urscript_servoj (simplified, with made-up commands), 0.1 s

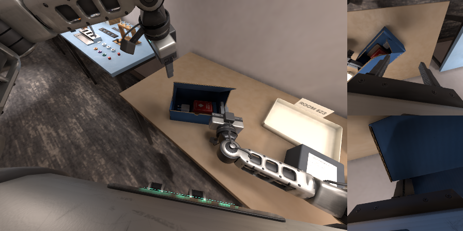R joints 21 41 -70 117 -54 -70 96, 463 -149 904, 100 -3 -6, 3 100 4, 2. L joints 95 34 -81 107 78 -93 19, 475 102 1060, 35 -1 -94, 75 60 27, 78. Torso joints 423. Base. Head 9 55. Camera 111 11 1285, 57 9 -82, 16 -99 0
right: servoj([0.3738, 0.7217, -1.2259, 2.0407, -0.9480, -1.2291, 1.6792])
right: rq_move(250)
left: servoj([1.6631, 0.5921, -1.4162, 1.8719, 1.3671, -1.6263, 0.3313])
left: rq_move(75)
set_torso([0.423])
set_base([0.000, 0.000, 0.0000])
set_head([0.1563, 0.9573])

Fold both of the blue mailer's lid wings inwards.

right: servoj([0.3733, 0.7200, -1.2255, 2.0415, -0.9435, -1.2326, 1.6763])
right: rq_move(255)
left: servoj([1.6802, 0.4782, -1.4254, 1.7301, 1.4267, -1.6441, 0.1623])
set_base([0.000, 0.000, 0.0002])
set_head([0.1562, 0.9563])
